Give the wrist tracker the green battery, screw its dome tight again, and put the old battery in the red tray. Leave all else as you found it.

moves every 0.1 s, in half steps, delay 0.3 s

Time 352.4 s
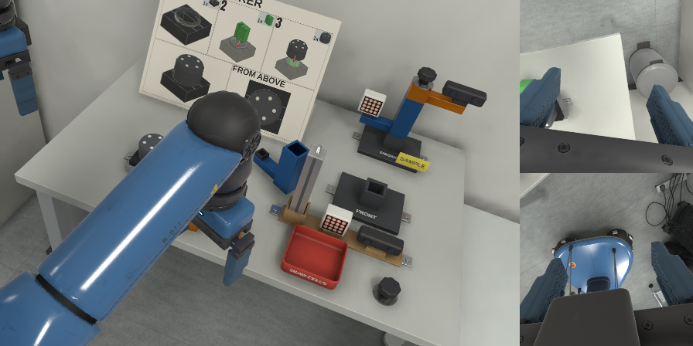C546 R503638339500600500574500433094e457598276 L417634406500600500425500567094e373600344

hold
B502500501
B506499505
B511498510
B516498515
B522498519
R502502504 B526497522
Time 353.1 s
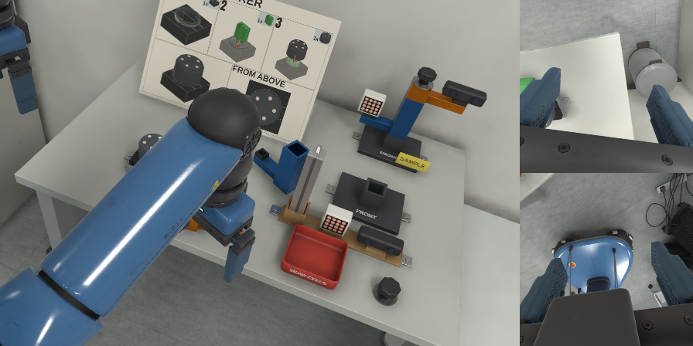C546 R503637341500600500575500434094e458598278 L416634407500600500425500566094e373600345

B529497525
B531497527
B532497528
B533496529
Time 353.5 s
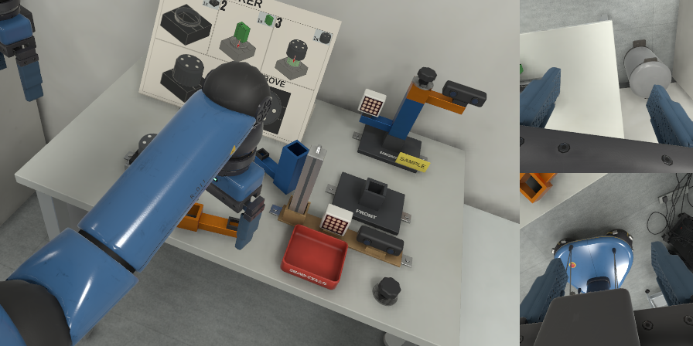C546 R507638355500600500579500439094e464598288 L415634417500600500421500561094e376600351

B532496529
B531497527
B528498525
B525497522
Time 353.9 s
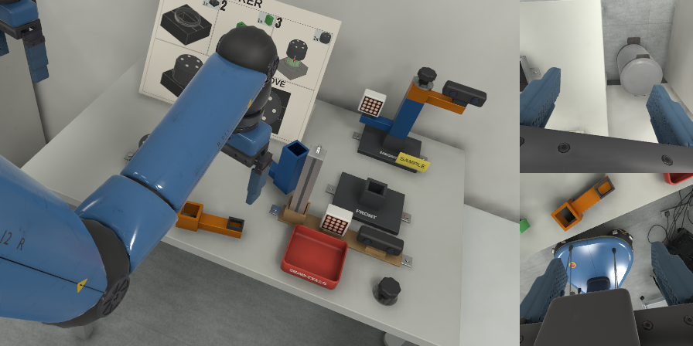C546 R509638376500600500584500446094e472598305 L413634429500600500416500554094e379600360

L497498498 B520497518
B515498513
B510499509
hold
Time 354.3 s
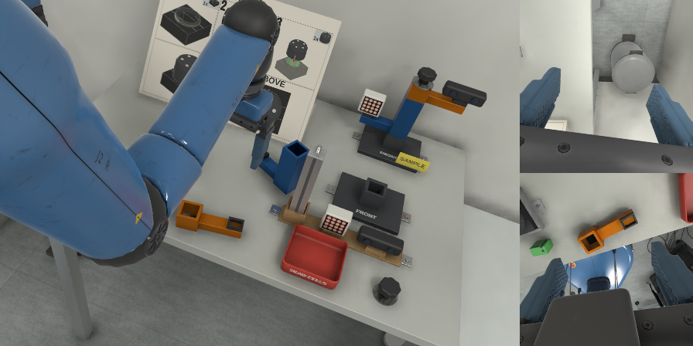C546 R510638394500600500588500453094e479598321 L410634440500600500412500547094e381600368

hold
hold
hold
hold
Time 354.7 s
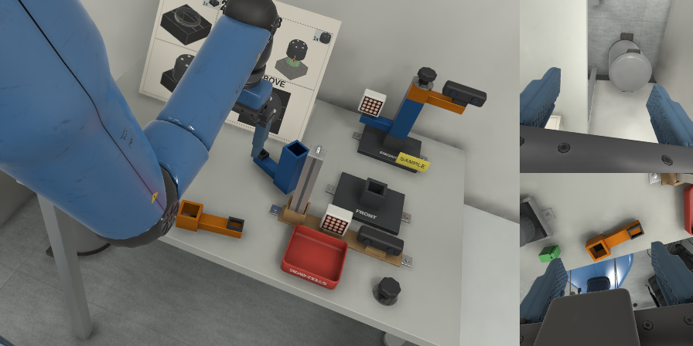C546 R510638399500600500589500454094e481598327 L409634442500600500411500546094e382600371

hold
R510518480500492500460 L516506499507520497484
R515532459500486500460 L529512494512544497500
R514530456500486500460 L542518486508562499500
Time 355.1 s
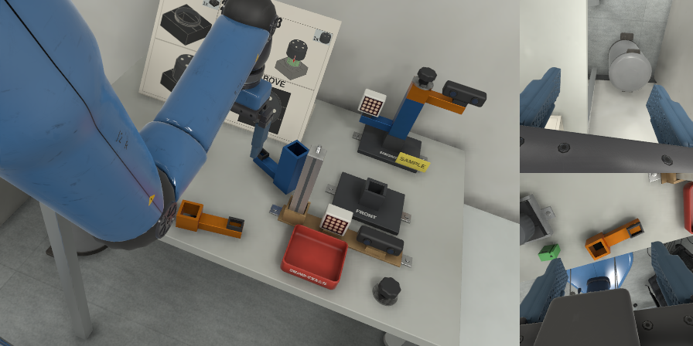C546 R510638398500600500589500454094e481598326 L409634442500600500411500546094e382600371

R512520467500488500500 L550522482502576501500
R508514479500492500468 L554526480497582505500
R505510489500496500500 L554526482494582505500
R502506497 L553526484495582504500
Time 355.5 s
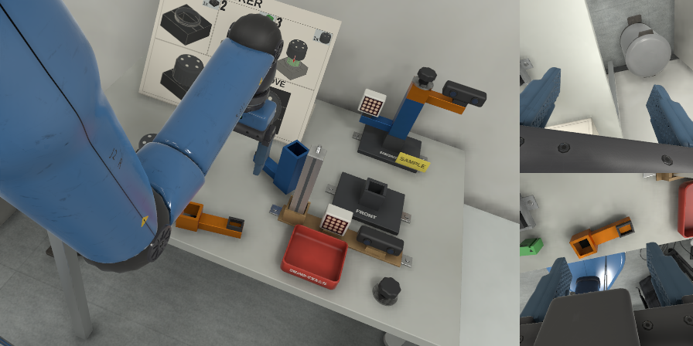C546 R512643391500600500593500463077e480600321 L416637440502600505434498575087e382601368

L553526484496582502500
L553526481499582502500
L553524481500582500500
L553526481501582498500
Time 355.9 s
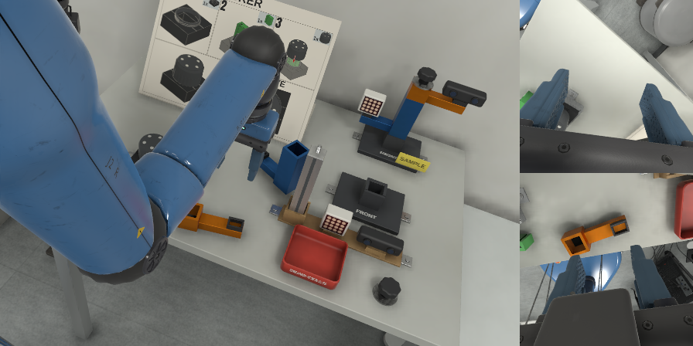C546 R513645389500600500594500466052e479601318 L428643436500600500492500600078e387600369

L554526482501582498500
L556524484500582500500
L556522484500584500500
L556520481498584499500
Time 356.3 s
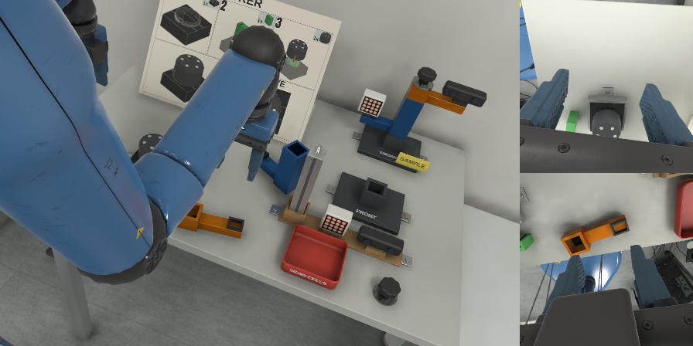C546 R513645389500600500594500465052e479601318 L440649432500600500553500585078e391599369

L556516481498582499500
L554512482501582498500
L554508482501584498500
L554508482500584500500
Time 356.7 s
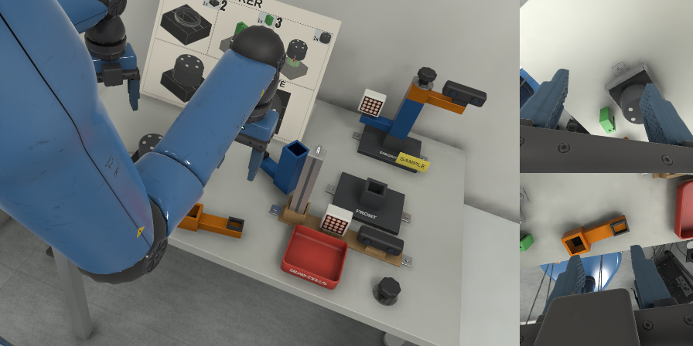C546 R513645389500600500594500465052e479601318 L453654428499600499594501535078e397597370

L556510484500582500500
L553524484500578497500
L545540485500570497500
L526552491500544500500
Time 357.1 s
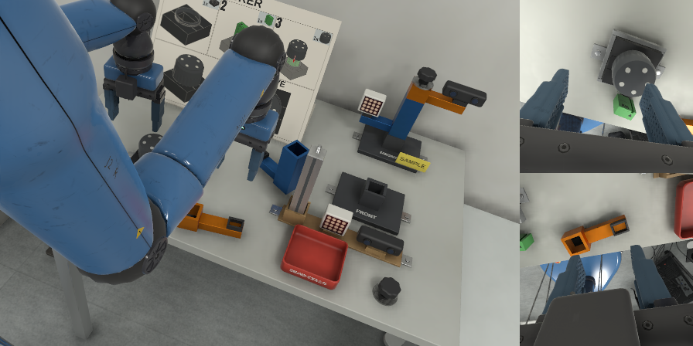C546 R513645389500600500594500465052e479601318 L465657425499600500596501471078e405594372

L508556499
L500546500
L498534499
L500522500501500498500
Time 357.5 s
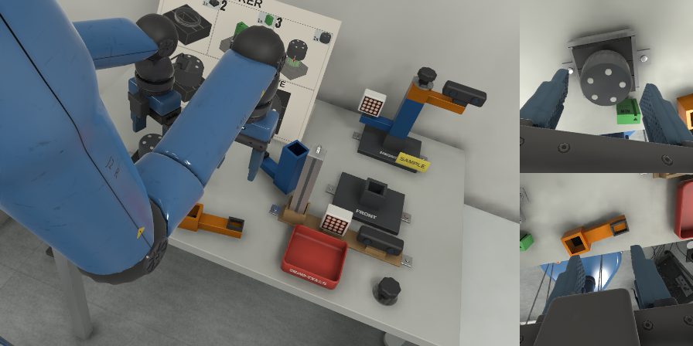C546 R513645389500600500594500465052e479601318 L474667422499600500575500434078e412589374

L498514499
L498506499
hold
hold
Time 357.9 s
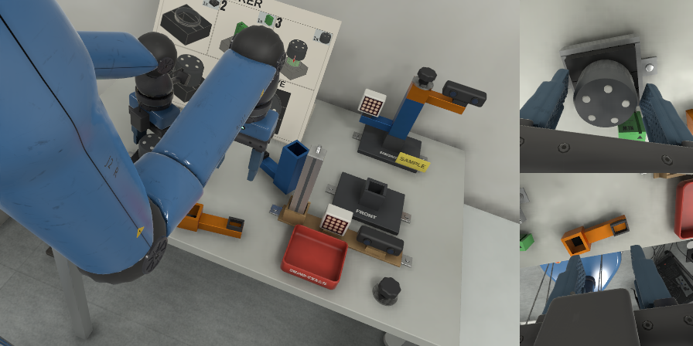C546 R513645389500600500594500465052e479601318 L473674422500600500575500434078e414587376

L500500500500500500460
L500500500500500500460
L500498500500500500460
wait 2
L500500500500500500460
L500500500500500500490
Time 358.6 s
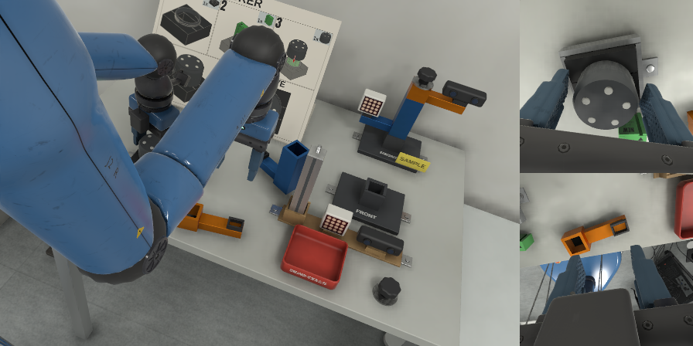C546 R513645389500600500594500465052e479601318 L473674422500600500575500434074e414587376

L500500500500500500490
L500500500500474500490
L500500500500430500500
L501500498500400500500
L501500498500392500500
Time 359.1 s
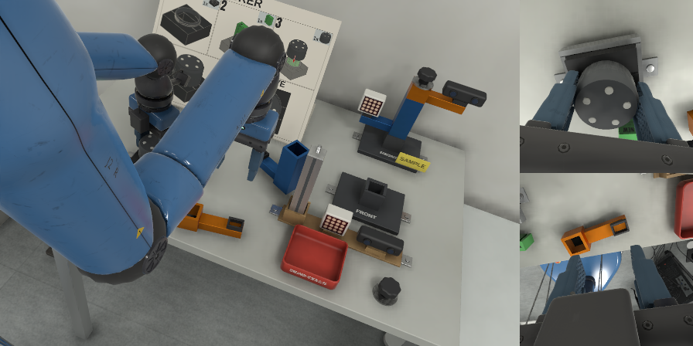C546 R513645389500600500594500465052e479601318 L473674422500600500575500434059e415587376

L501500498500390500500
L501500498500392500500
L501500498500392500500
L501500498500392500500
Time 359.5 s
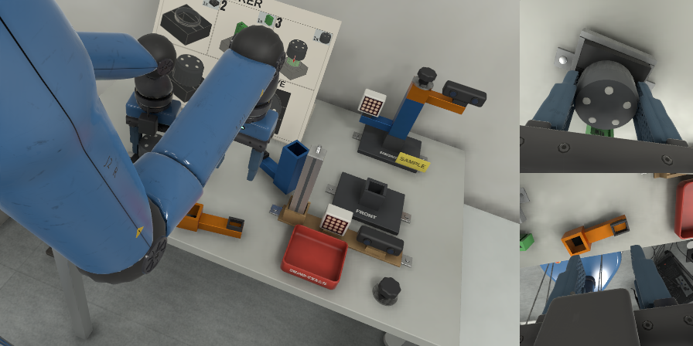C546 R513645389500600500594500466052e479601318 L473674422500600500600500495059e415587376

L501500498500392500500
L501500498500392500500
L501500498500392500500
L503500500500392500500
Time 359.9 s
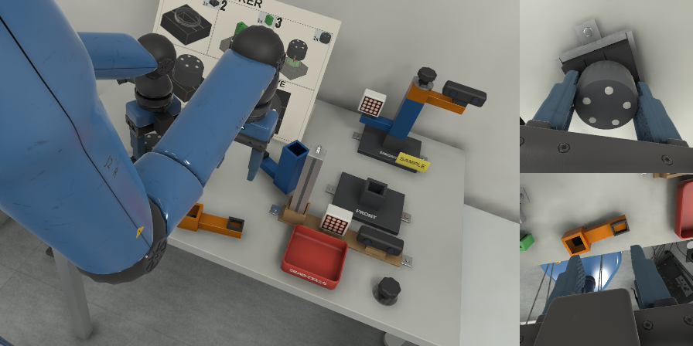C546 R513645389500600500594500465052e479601318 L473674422500600500571500571059e415587376

L503500500500390500500
L502500501500392500500
L502500501500392500500
L502500501500392500500
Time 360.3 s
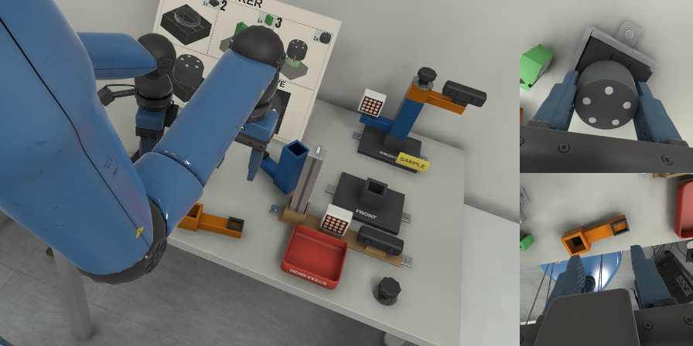C546 R513645389500600500594500465052e479601318 L473674422500600500495500600059e414587376

L502500501500392500500
L502500501500392500500
L500500503500390500500
L500500503500392500500
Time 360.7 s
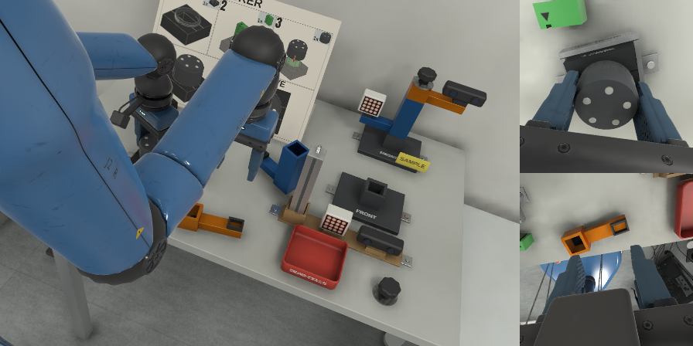C546 R513645389500600500594500465052e479601318 L473674422500600500422500563059e414587376

L500500503502392501500
L499500502502390501500
L499500502500392500500
L499500502500392500500
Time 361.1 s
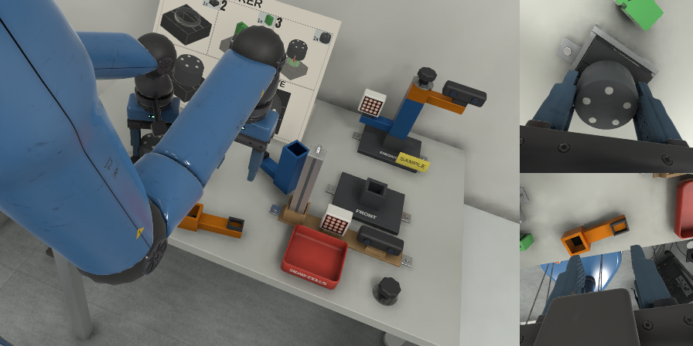C546 R513645389500600500594500465052e479601318 L473674422500600499401500484059e415587376

L499500502500392500500
L499500502500392500500
L499500502500392500500
L498500499500392500500
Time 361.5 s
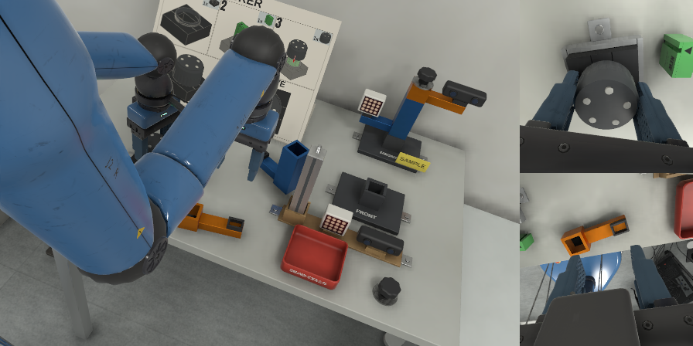C546 R513645389500600500594500465052e479601318 L473674422500600500446500416059e414587376

L498500499500416500500
L500500500500460500500
hold
hold
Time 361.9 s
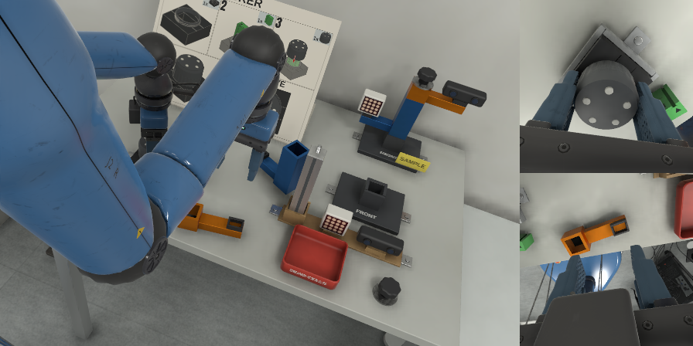C546 R513645389500600500594500465052e479601318 L473674422500600500526500403059e414587376

L498500499500500500510
L498500499500500500509
hold
hold
hold
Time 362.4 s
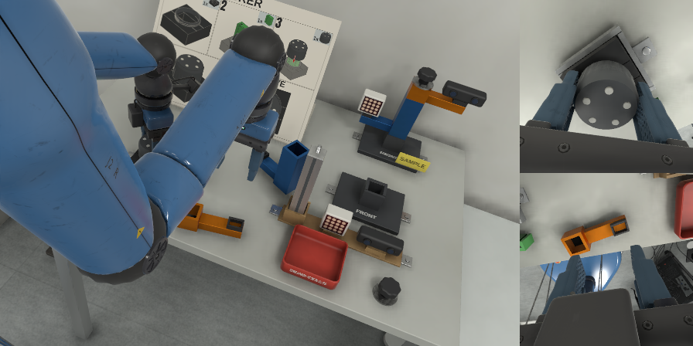C546 R513645389500600500594500465052e479601318 L473674422500600500543500410059e414587376

hold
L500498500500508500500
L500498500500548500500
L500500500500588500500
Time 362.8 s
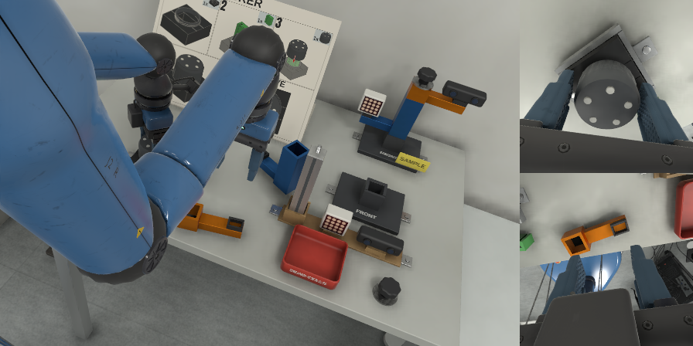C546 R513645389500600500594500465052e479601318 L473674422500600500543500410068e414587376

L500500500500604500500
L500498500500608500500
L501498498500608500500
L501500498500608500500
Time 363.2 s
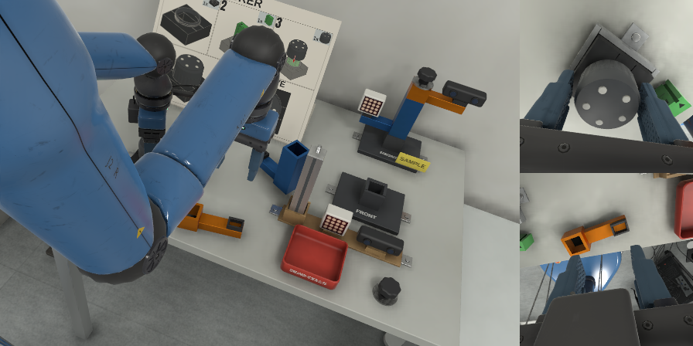C546 R513645389500600500594500465052e479601318 L473674422500600500498500400068e414587376

L500500500500608500500
L500500500500608500500
L500500500500608500500
L500498500500608500500
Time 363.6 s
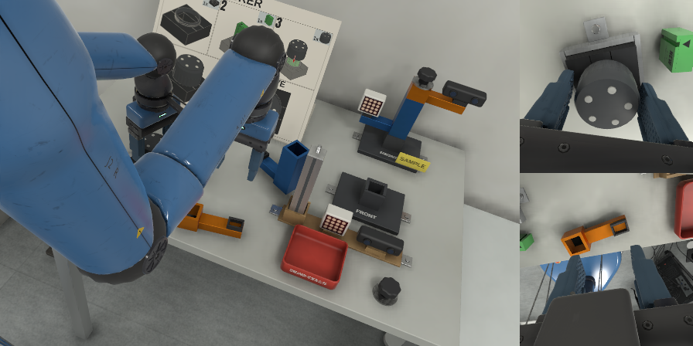C546 R513645389500600500594500465052e479601318 L473674422500600500424500435068e414587376

L500498500500608500500
L498500499500608500500
L498500499500608500500
L500500500500608500500
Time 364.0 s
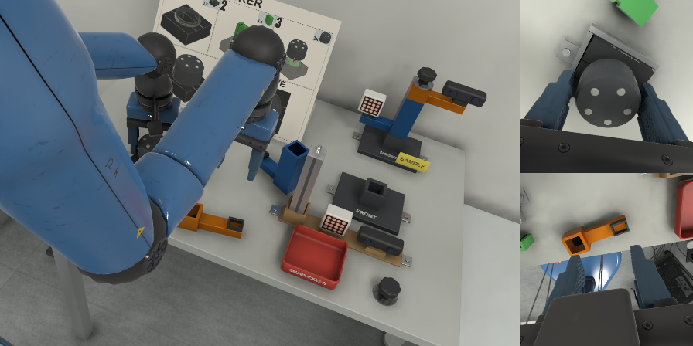C546 R513645389500600500594500465052e479601318 L473674422500600500401500512068e414587376

L500500500500608500500
L500498500500608500500
L500498500500608500500
L500500500500608500500
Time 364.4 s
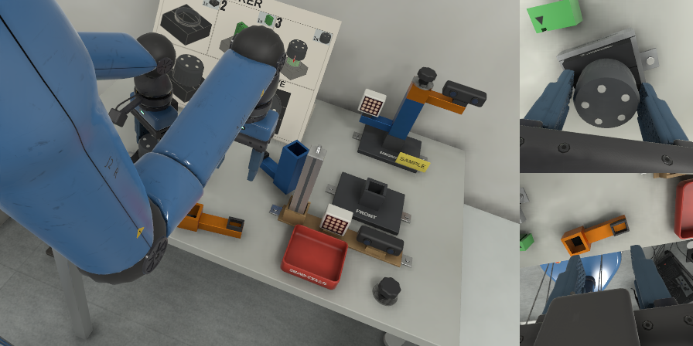C546 R513645389500600500594500465052e479601318 L473674422500600500443500582068e414587376

L498500499500608500500
L498498499500608500500
L500500500500608500500
L500500500500608500500
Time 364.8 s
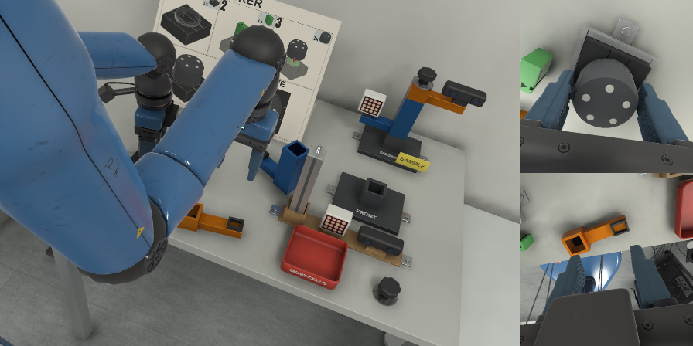C546 R513645389500600500594500465052e479601318 L473674422500600499523500597068e414587376

L500498500501608498500
L500500500501608498500
L498500499500608500500
L500498500500608500500
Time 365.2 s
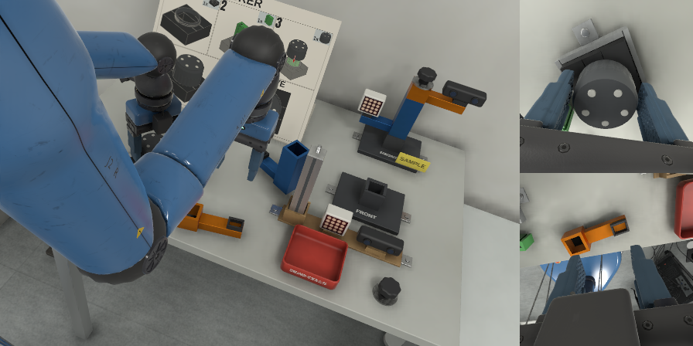C546 R513645389500600500594500465052e479601318 L473674422500600499587500548068e414587376

L500498500500608500500
L500500500500602500500
L501500498500562500500
L501500498500520500500
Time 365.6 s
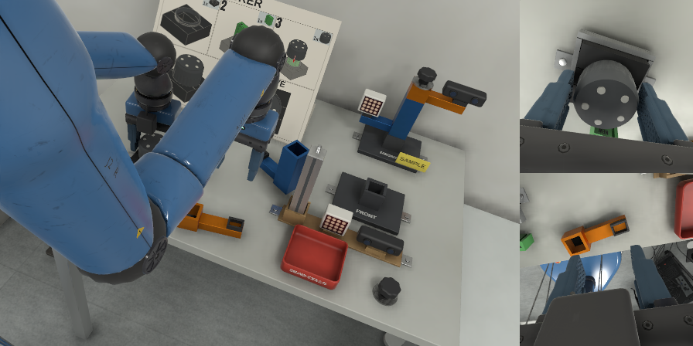C546 R513645389500600500594500465052e479601318 L473674422500600500595500468068e414587376

hold
hold
L499498502501500498460
L499498502501500498460
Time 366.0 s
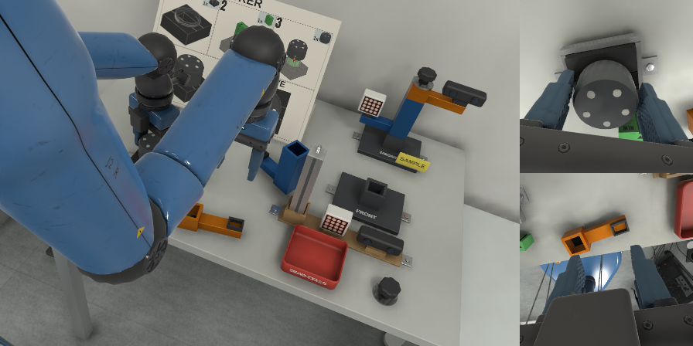C546 R513645389500600500594500465052e479601318 L473674422500600500575500434068e414587376

L498500499500500500460
L500500497500500500460
L498500499500492500490
L498500499499452502490
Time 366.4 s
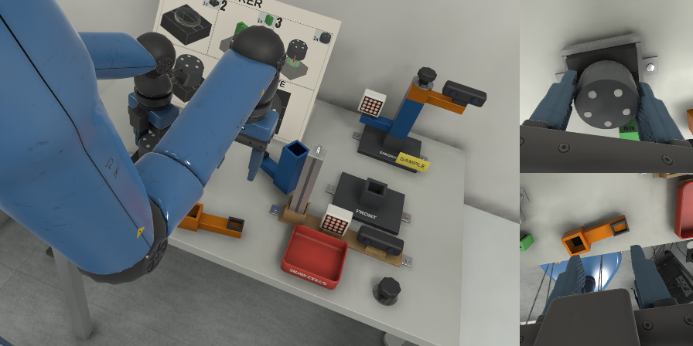C546 R513645389500600500594500465052e479601318 L473674422500600500575500434060e414587376

L500500500500412500490
L501500498500396500500
L500500500500392500500
L500500500500392500500
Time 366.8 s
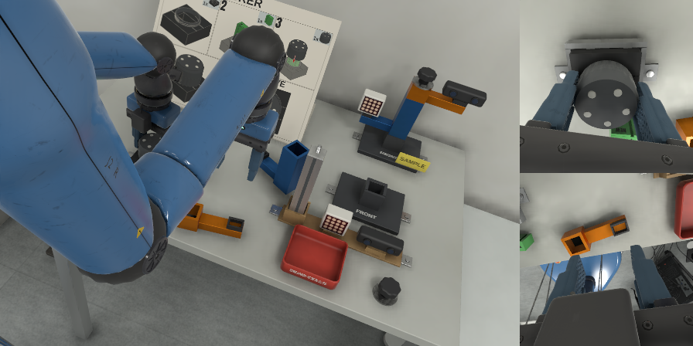C546 R513645389500600500594500465052e479601318 L473673422500600500590500456059e414587376

L500500500500392500500
L500500500500392500500
L501500498500392500500
L501500498500392500500
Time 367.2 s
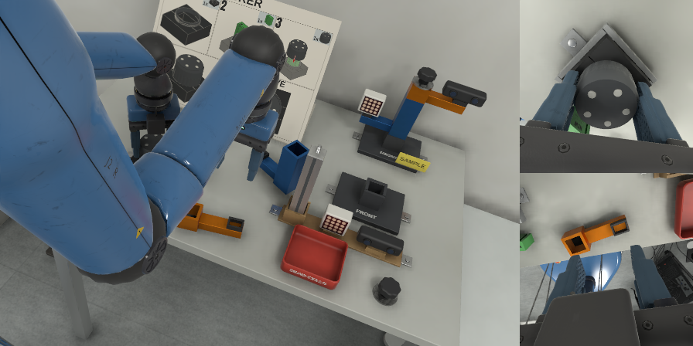C546 R513645389500600500594500465052e479601318 L473673422500600500593500536059e414587376

L500500500498392499500
L500500500500392500500
L502500501500390500500
L502500501500392500500
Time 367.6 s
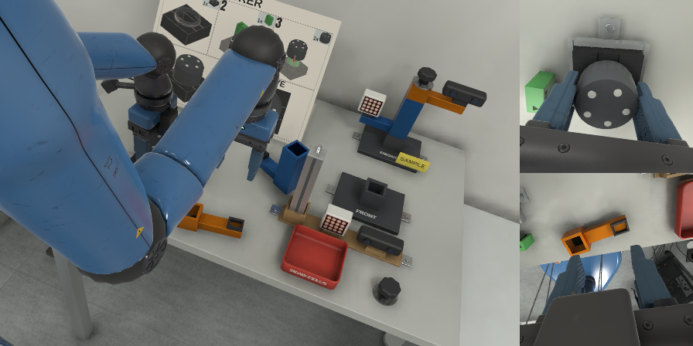C546 R513645389500600500594500465052e479601318 L473673422500600500536500593059e414587376

L502500501500392500500
L502500501500392500500
L502500501501392498500
L502500501501392498500
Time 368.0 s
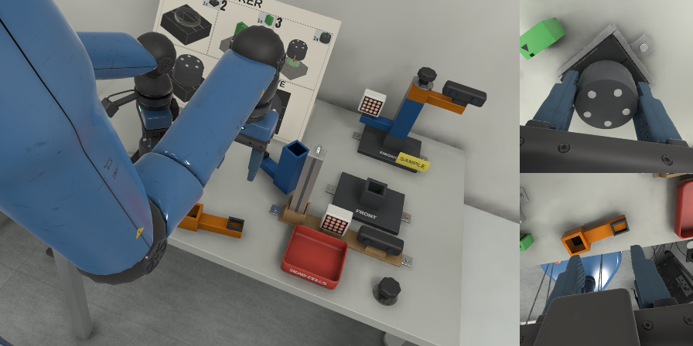C546 R513645389500600500594500465052e479601318 L473673422499600500455500589059e414587376

L500500503500392500500
L499500502500392500500
L499500502500392500500
L499500502500390500500
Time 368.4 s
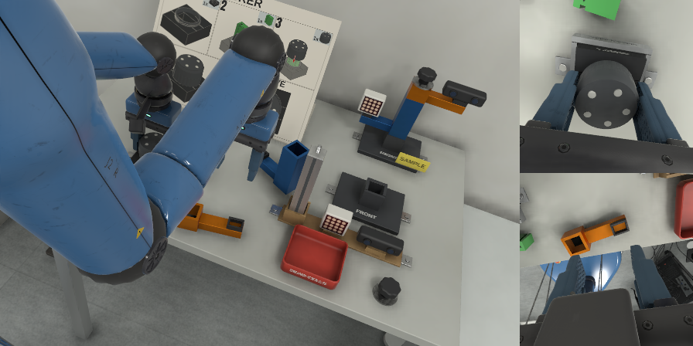C546 R513645389500600500594500465052e479601318 L473673422500600500403500526059e414587376

L499500502500390500500
L499500502500392500500
L500500500500392500500
L500500500502392501500
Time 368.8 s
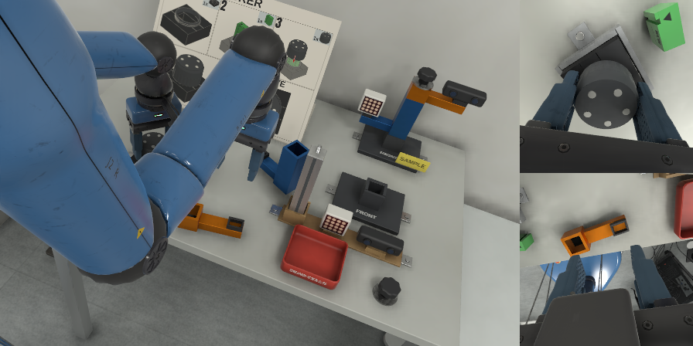C546 R513645389500600500594500465052e479601318 L473673422500600499416500445059e414587376

L498500499500392500500
L498500499500392500500
L498500499500400500500
L498500499500438500500
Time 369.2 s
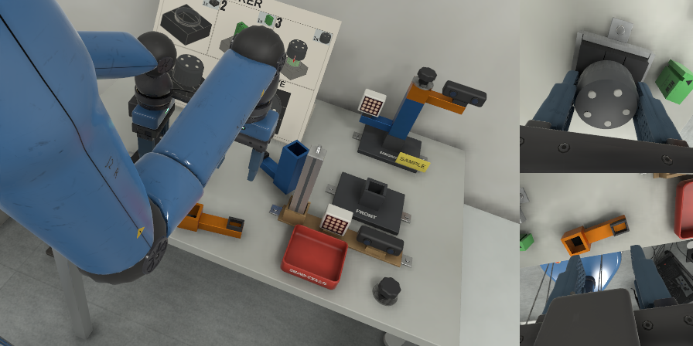C546 R513645389500600500594500465052e479601318 L473673422500600500485500401059e414587376

hold
hold
L500500500500500500500
L500500500500500500510
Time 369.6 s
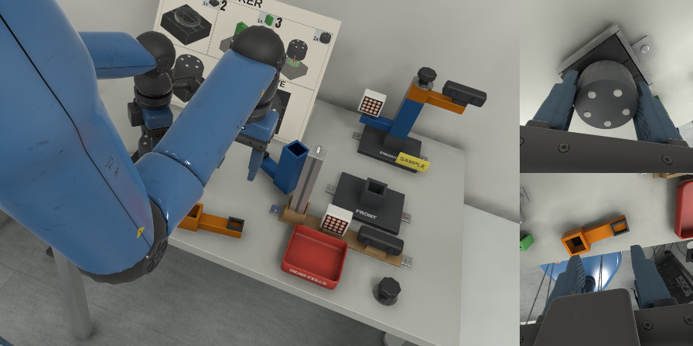C546 R513645389500600500594500465052e479601318 L473673422500600500542500409059e414588376

L500500500500500500509
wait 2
L500498500500508500500
L500498500500546500500
L500500500500586500500
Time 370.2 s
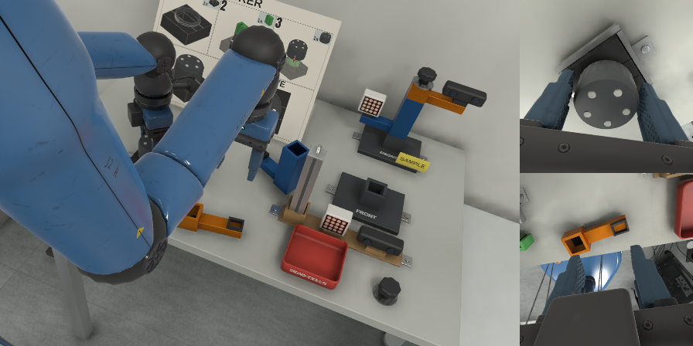C546 R513645389500600500594500465052e479601318 L473673422500600500542500409069e414588376

L500500500500604500500
L500500500500608500500
L498500499500608500500
L498498499500608500500
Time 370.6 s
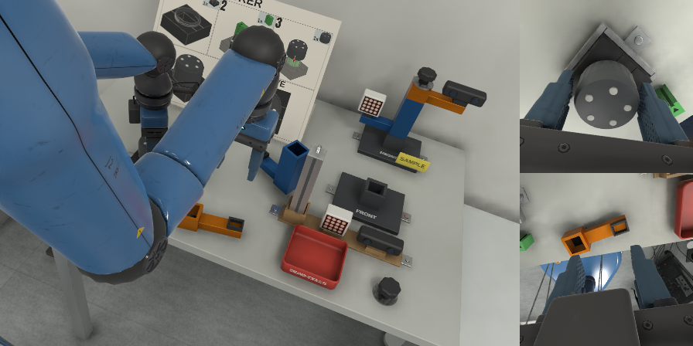C546 R513645389500600500594500465052e479601318 L473673422500600500509500400068e414587376

L500498500500610500500
L500500500500610500500
L500500500500608500500
L500500500500606500500
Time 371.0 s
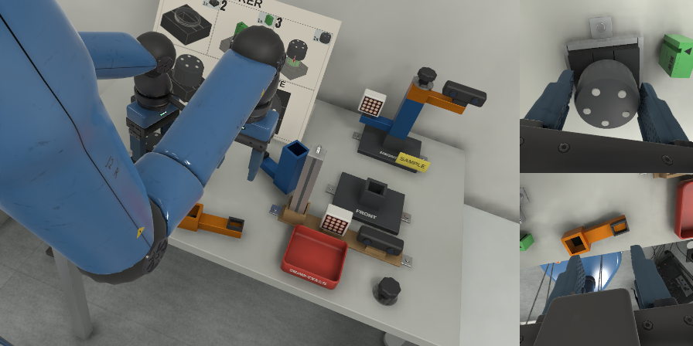C546 R513645389500600500594500465052e479601318 L473673422500600500432500427068e414588376

L500498500500608500500
L500498500500608500500
L498500499500608500500
L500500500500608500500
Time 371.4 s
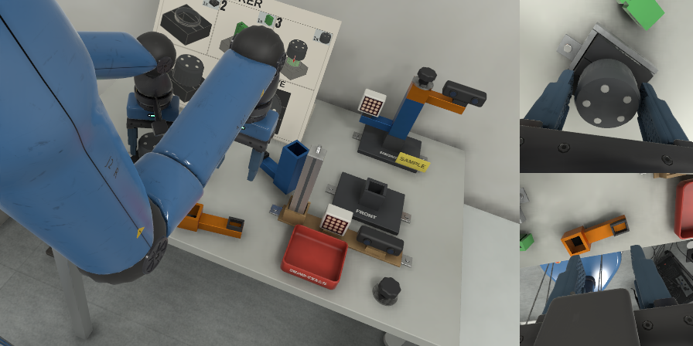C546 R513645389500600500594500465052e479601318 L473673422500600500400500502068e414587376

L500500500500608500500
L500498500500608500500
L498500499500608500500
L500500500500608500500
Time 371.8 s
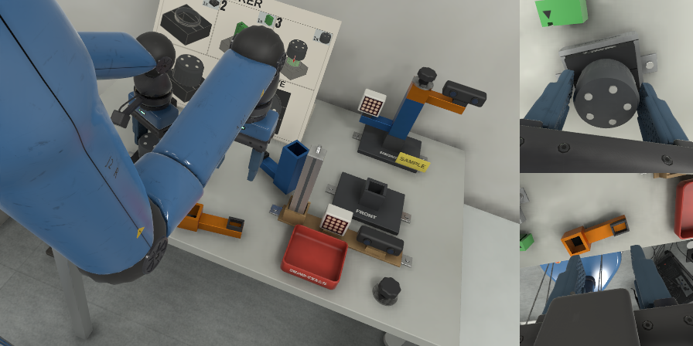C546 R513645389500600500594500465052e479601318 L473673422500600500435500576068e414588376

L500500500500608500500
L500498500500608500500
L500500500500608500500
L500500500500608500500
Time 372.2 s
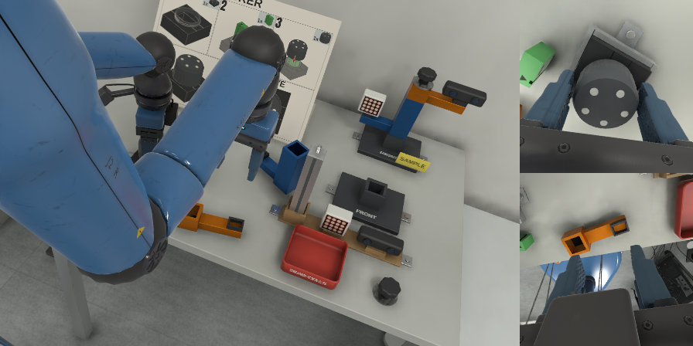C546 R513645389500600500594500465052e479601318 L473673422500600500513500599068e414588376

L498498499500608500500
L498498499500608500500
L500500500501608498500
L501500498501608498500
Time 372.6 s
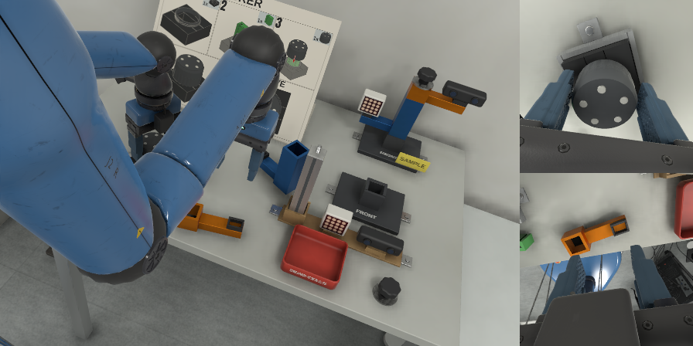C546 R513645389500600500594500465052e479601318 L473673422500600500582500557068e414587376

L501500498500608500500
L500498500500600500500
L500498500500562500500
hold
